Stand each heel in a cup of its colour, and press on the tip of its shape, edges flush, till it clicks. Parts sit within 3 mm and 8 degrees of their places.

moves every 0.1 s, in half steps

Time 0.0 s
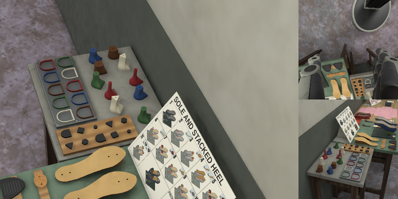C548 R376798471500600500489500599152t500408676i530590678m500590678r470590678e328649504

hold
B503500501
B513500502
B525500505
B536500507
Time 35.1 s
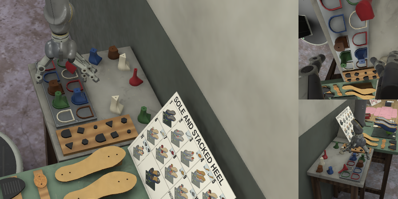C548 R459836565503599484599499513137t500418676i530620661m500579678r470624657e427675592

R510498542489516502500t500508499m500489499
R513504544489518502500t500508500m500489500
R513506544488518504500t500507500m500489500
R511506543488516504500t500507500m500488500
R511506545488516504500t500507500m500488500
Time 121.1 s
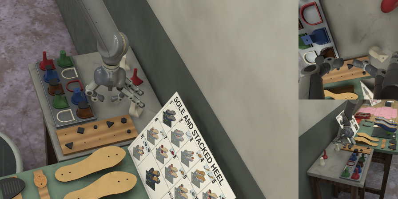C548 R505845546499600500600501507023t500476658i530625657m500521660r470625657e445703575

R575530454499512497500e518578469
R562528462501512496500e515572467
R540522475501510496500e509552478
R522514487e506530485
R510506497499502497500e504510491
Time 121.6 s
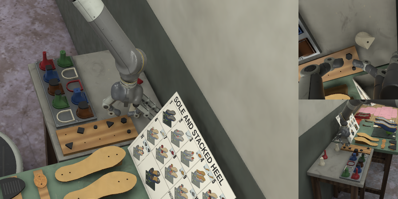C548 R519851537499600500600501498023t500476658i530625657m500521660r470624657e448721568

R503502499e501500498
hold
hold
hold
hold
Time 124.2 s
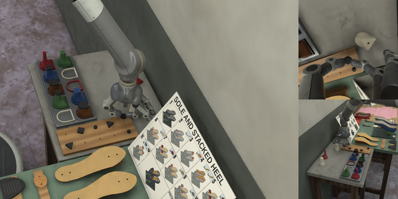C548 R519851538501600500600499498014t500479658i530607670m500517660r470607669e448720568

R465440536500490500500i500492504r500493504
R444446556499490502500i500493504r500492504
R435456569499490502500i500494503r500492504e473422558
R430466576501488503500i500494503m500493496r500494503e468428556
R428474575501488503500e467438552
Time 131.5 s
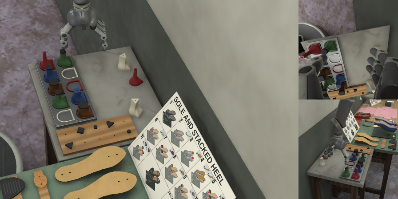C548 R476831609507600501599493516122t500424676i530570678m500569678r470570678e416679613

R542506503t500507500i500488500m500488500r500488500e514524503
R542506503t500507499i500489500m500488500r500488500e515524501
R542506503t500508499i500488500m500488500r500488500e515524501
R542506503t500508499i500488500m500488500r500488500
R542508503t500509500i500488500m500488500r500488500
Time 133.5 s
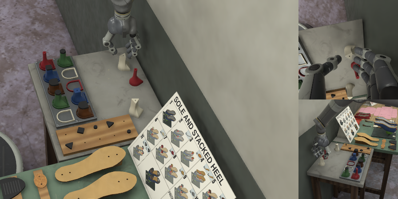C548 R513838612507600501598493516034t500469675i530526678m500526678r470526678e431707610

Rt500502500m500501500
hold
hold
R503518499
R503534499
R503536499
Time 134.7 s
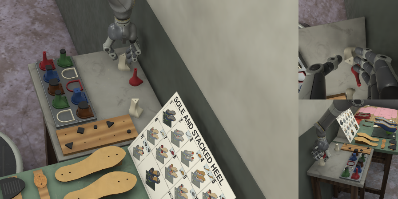C548 R514846612507600501598493516035t500470676i530528678m500527678r470528678e433713609

Rt500502500i500499500m500499500r500499500
Rt500508498i500495499m500495499r500496499
Rt500504500i500495500m500495500r500495500
Ri500495500m500495500r500496500
Rt500503501m500500501
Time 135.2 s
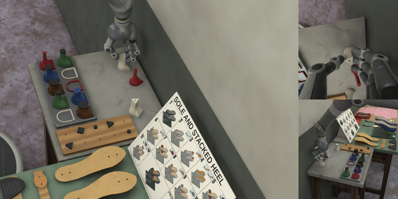C548 R514846612507600501598493516022t500476676i530520678m500522678r470521678e433713609

Rt500498500i500496500r500496500
Rt500507498i500497499m500495498r500497499
Rt500515494i500493497m500489496r500493497
Rt500521491i500491496m500486495r500491496
Rt500518492
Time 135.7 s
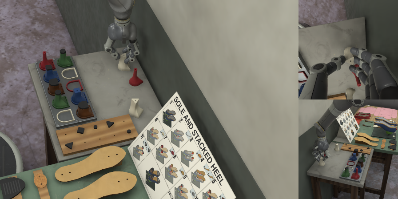C548 R514846612507600501598493516019t500482674i530512675m500524678r470513675e433713609

R500496500i500495499m500483495
R493488497t500514495m500481494e493486506
R483476494500498500500t500513495m500480494r500499500e490472509
R461470485500494500500t500511496m500479493r500499501
R433474472500492500500t500510496
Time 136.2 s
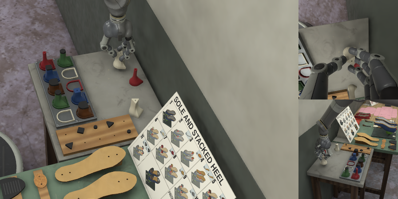C548 R507841609507600502598492519019t500483673i530509675m500526679r470510674e431706610

R415482465500490500500t500509497r500500501
R407488462499490502500t500509497i500501500m500480494
R407492462499490502500t500508498i500501501m500482495r500501501
R407496464499490502500t500507498i500502501m500485496r500502501
R405496462499490502500t500507498i500502501e490448470
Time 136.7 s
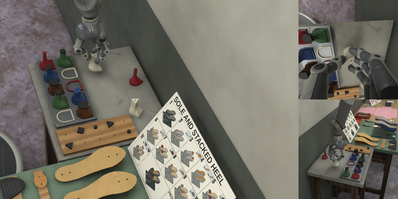C548 R484838600508600502596492527019t500482675i530510675m500524679r470510676e427685604

R405498462499490502500t500506498i500502501m500486496r500502501
R411500464499492502500t500505498i500502501m500487496r500502500
R422500468499492502500t500504499i500503501m500488496r500503501
R441500475499492502500t500503499
R461500485499492502500m500486496
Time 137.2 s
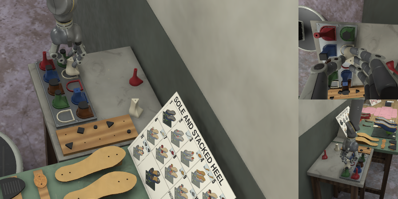C548 R461838591507600502593492536020t500480675i530513676m500523679r470514677e427674591

R479500492m500487496
R493500497t500506498m500487496
hold
hold
hold
hold
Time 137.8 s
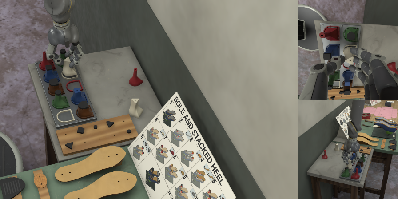C548 R459838590507600502592493538020t500479676i530514676m500522679r470514677e427674589

R500504500
R500510500
R500516500
R501516498
R501514498502500501500
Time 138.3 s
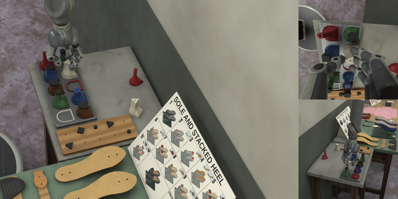C548 R459841590507600502592493537020t500479676i530514676m500522679r470514677e429676589

R500510500
hold
R500502500t500508498i500499500r500499500
hold
hold
Rt500504499m500494498
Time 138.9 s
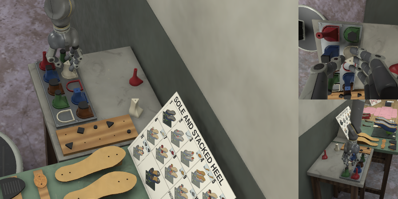C548 R459842590506600503592493537020t500479676i530513676m500522679r470513677e430677587

R502500501t500499500i500501500m500499500r500501500
Rt500498500i500502500m500501500r500502500
R502496501t500497500i500504500m500502500r500504500
R500482500t500496500i500505500m500504500r500505500
R502466501t500492500i500510501m500507500r500511501
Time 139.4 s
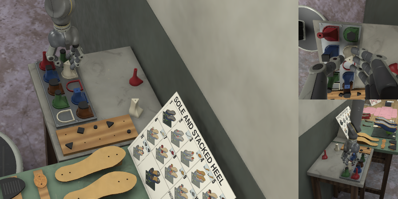C548 R460839590506600503592493537027t500475676i530517676m500525679r470517677e429676588

R519452501500502500500i500510501m500504499r500510501
R542446501500504500500t500496500i500509501r500508501
R575464501500506500500i500505501m500499499
R600488502500508500500r500502501e504536545
R611504502498508499500e519556539
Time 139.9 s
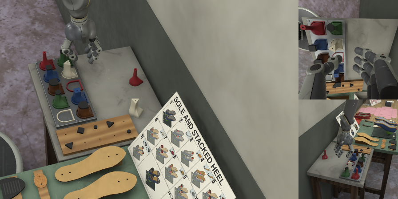C548 R478830590507600503594493532035t500470676i530527678m500528678r470527678e424674596

R612508504498506499500i500501500r500501500e527560523
R609510501500506500500e532566512
R609512501501506498500
R611514502501508498500
R611512502501508496500
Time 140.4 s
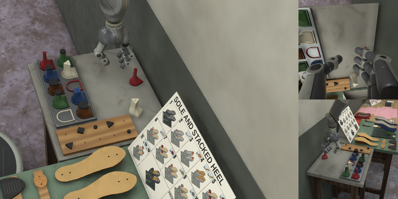C548 R506833591506600502596494527035t500470676i530527678m500528678r470527678e433694600

R601512500501506496500
R588510499501506498500
R564508501501506498500
R538504502501504496500
R517500500
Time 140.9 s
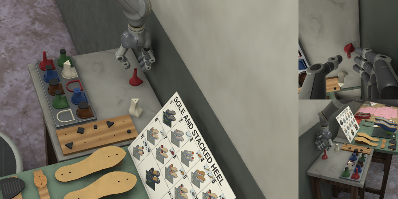C548 R527836592507600502597493521035t500470676i530528678m500528678r470527678e440711595

R504498500
hold
hold
hold
R501508498500498500500t500506500i500495500m500495500r500495500
R503520497500496500500
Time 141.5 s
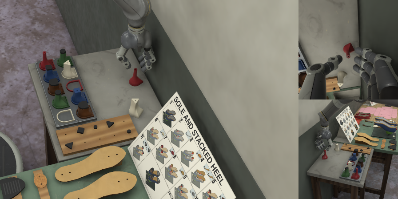C548 R527836592508600502597492521035t500470676i530528678m500528678r470527678e440711595

R503528497500496500500m500495500
R503530499t500503499i500499500m500498500r500499500
R501524498t500501500i500499500m500498500r500499500
R500516500m500499500
R502506501
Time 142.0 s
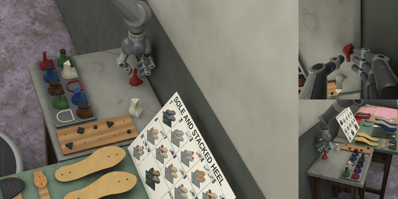C548 R528843591507600502597492524023t500476676i530523678m500522678r470522678e442717593

R500502500
hold
hold
Rt500505500i500496500m500496500r500496500
Ri500490500m500495500r500495500
Rt500506500i500495500m500495500
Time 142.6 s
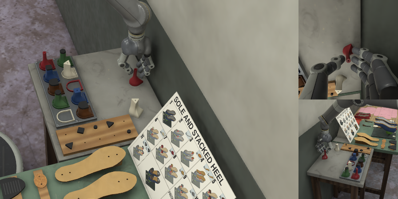C548 R528843591507600502597492524018t500479676i530519678m500520678r470520678e442717593

Rt500506500i500495500m500495500r500495500
Ri500497500m500495500r500495500
Rt500501500i500499500m500499500r500501500
Rt500507496i500497498m500496498r500498498
Rt500514493i500494497m500493496r500495497
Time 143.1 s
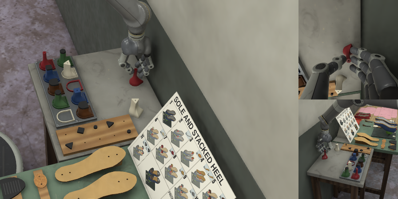C548 R528843591507600502597492524010t500483676i530513677m500517678r470515677e442717593

Rt500515493m500492496
R500498500m500491497
R496492499t500512495i500497499m500488496r500497499
R484480496499502497500m500486495e492470516
R471468493499506497500i500497500m500485495r500498500e483446521
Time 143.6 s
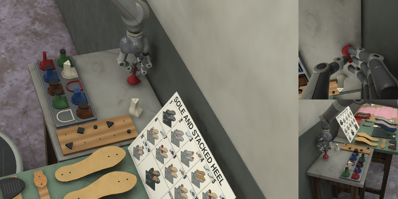C548 R526841591509600502597491522008t500488674i530508675m500519678r470509675e441714595

R443470487501510496500t500509496i500498500e477426521
R420480480501514496500t500508497i500499500e472416517
R405488474499516497500e470418510
R399490474499516497500t500507497i500501500e471424504
R395494473501516496500t500507498i500501501m500486496r500501501e472428494
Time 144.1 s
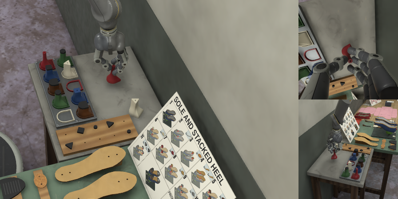C548 R505836585513599501599487510008t500487674i530506675m500519678r470508675e433692598

R393496472501516496500t500506498m500487496e477432481
R393498472499516497500i500501501e483438466
R395500473499516497500t500506498m500489497e492442443
R409500476499516497500t500505499i500501501m500490497r500501501e499454429
R424502480499514497500t500504499i500502501e506468417
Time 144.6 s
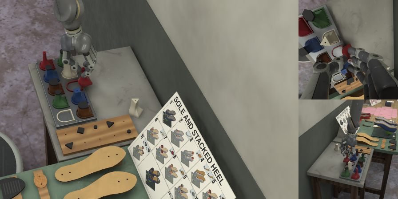C548 R474835577518598498598482493009t500486675i530508676m500518679r470510676e430674584

R438504483501512498500t500503499m500491497r500502501e508480411
R455502489501508498500t500502499i500502500m500492497e507490426
R465500491500508500500t500501499i500502500m500493497r500502500
R482498495i500502501m500494498r500502501
R494500500500502500500
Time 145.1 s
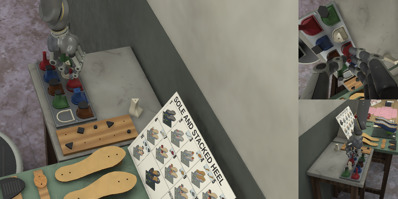C548 R465835575520598497597480487010t500484676i530511677m500517679r470512677e431671567

Rt500504498m500492497
R498500499t500505498i500499499r500499499
hold
hold
Rt500506498i500499500m500491497
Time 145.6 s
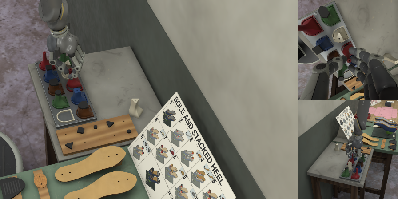C548 R465836575520598497597480486010t500484676i530510677m500517678r470511677e432671567

Rt500507498r500499500
Ri500499500
hold
Rt500506498m500491497
Rt500505498m500492497r500501500
R500502500t500503498i500501500
R500510500500504496500t500503499m500493497
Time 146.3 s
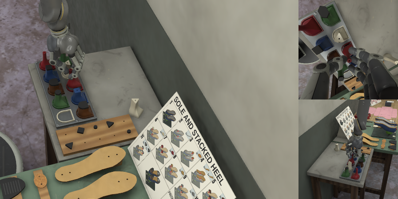C548 R465836575520598497597480486010t500485676i530509677m500517679r470511677e432671567

R500514500498508493500r500501500
R502514501500506494500t500504499m500492497
R499512502t500506498m500491497
R495506502i500499500r500499500
R491502501499500502500
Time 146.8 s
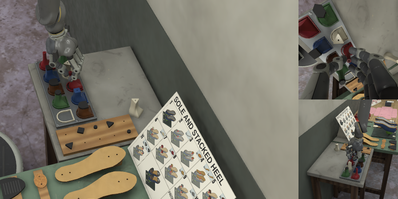C548 R464839575523597496596477483009t500484676i530510677m500517678r470512677e435675560

R497504497501500509500
R506506496502500516500e492498570
R511508498502500516500t500504498i500501500m500492497r500501500
R513508499502500511500t500503499m500492498
R511504500502500507500
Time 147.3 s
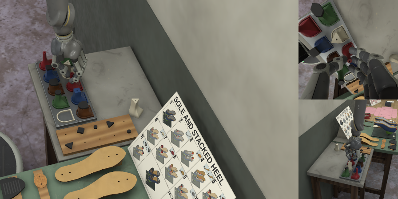C548 R466840575512599498598488482009t500485675i530510677m500518678r470512677e432676581

R504502500t500503499m500490497
Rt500505499i500499500r500499500
hold
hold
R500502500t500503499m500495498
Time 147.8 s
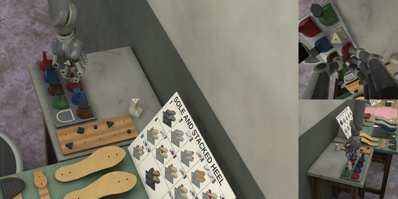C548 R467840575511599498598488482009t500485676i530509677m500517678r470511677e431677585

Rt500500499i500501500m500499500r500501500
R500500500t500498500i500503500m500501500r500503500
R500496500t500497500i500504500m500503500r500504500
R500486500t500496500i500505500m500504500r500505500
R503474499t500491500i500510501m500508500r500509501
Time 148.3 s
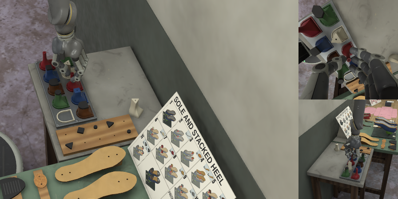C548 R467838575511599498598488482016t500482676i530513677m500521679r470515677e430676587

R516466491t500488500i500514501m500510500r500512501
R532466484499500502500i500513501m500506499r500511501
R558478471499502502500t500493500
R579494462501502503500
R589504457501502503500r500502500
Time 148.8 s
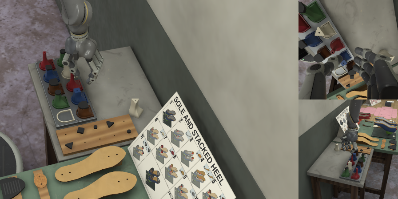C548 R481832567510600498598490481034t500470676i530527678m500528678r470527678e428677593

R590508455499502502500e532556501
R587512456499502502500e534562494
R585514458502502501500e537562482
R577516461502504501500e533556476
R563518469
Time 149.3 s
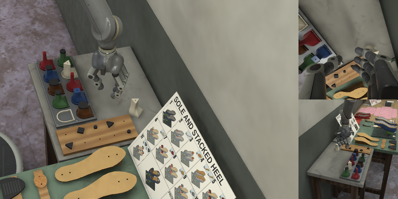C548 R503836557507600499597493479035t500470676i530528678m500528678r470528678e438694590

R542516480500502500500
R523512490
R510506497
hold
hold
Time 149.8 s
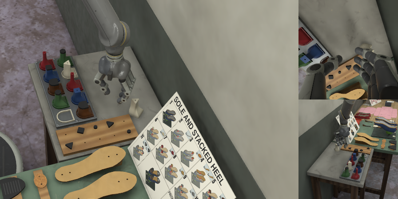C548 R509838554507600499597493478035t500470676i530528678m500528678r470528678e441701587

hold
R500500500
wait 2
R509496499500506500500
R523494500500510500500
R546496498500514500500
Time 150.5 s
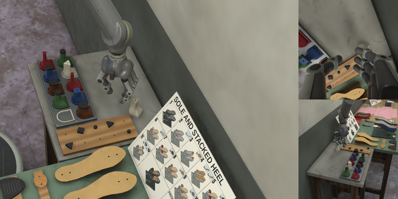C548 R513837554507600498596493473035t500470676i530528678m500528678r470528678e441702588

R562500496500516500500
R563504496500516500500
R557504496500514500500
R541502499501512498500
R526502499501510498500
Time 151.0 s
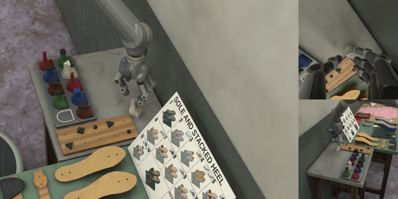C548 R527838553506600498591494460035t500470676i530528678m500528678r470528678e445715584

hold
R503500499
hold
hold
hold
R500518500
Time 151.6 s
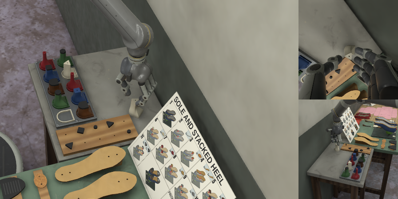C548 R528838553506600498591493459035t500470676i530528678m500528678r470528678e445716583

R500534500
R500536500
R500526500
R498514499
R500504500
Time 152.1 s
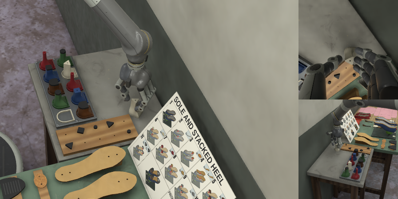C548 R528846553506600497591493459035t500470676i530528678m500528678r470528678e446722582

hold
hold
Rt500504500i500496500m500497500r500496500
Rt500511500i500489500m500489500r500489500
Rt500505499i500498500m500498500r500498500
Rt500502500i500498500m500498500r500498500
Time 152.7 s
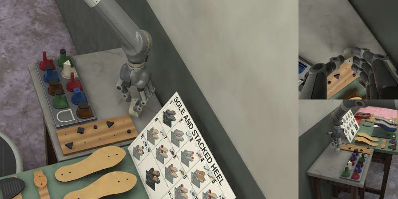C548 R528846553506600498591493459024t500476676i530522678m500523678r470522678e446722582

Rt500502500i500499500m500499500r500499500
Rt500510497i500493499m500494499r500494499
Rt500518493i500489497m500490497r500489497
Rt500521491i500489496m500488496r500489496
Rt500518492m500486495
R500498500t500515494i500495499m500483495r500495499
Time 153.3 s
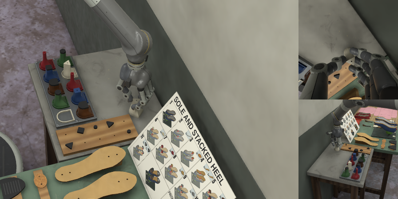C548 R528846553506600497591493459019t500483673i530511675m500526678r470512675e446722582

R498492499500498500500t500512495i500498500m500481494r500498500
R494476500500494500500
R484458496500488500500t500510496m500480494
R458450486500482500500t500509497i500501500r500501500e485428518
R429450479500478500500t500508498i500501501r500501501e479408516
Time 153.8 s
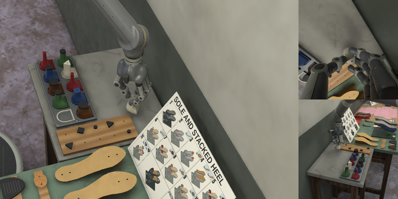C548 R523838552507600498594493467019t500483674i530509675m500526679r470510675e444711584

R411456475500474500500t500508498i500502501m500482495
R405462474499474502500t500508497m500483495r500501501
R406468472499474502500t500508497m500487496r500501500
R406472472499474502500t500507498i500502501r500502501
R404474472499474504500t500505498i500502501m500488497
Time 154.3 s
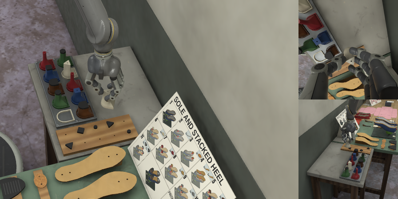C548 R498828545509600500599491492020t500482675i530511676m500525679r470512675e437684580

R401476473499474504500i500502501r500502501e471432463
R401482473501474503500t500504499i500502501r500502501e472438455
R402490471501476503500m500488496
R406508471499476502500i500502500r500502500
R415528476499474502500t500504498m500489496
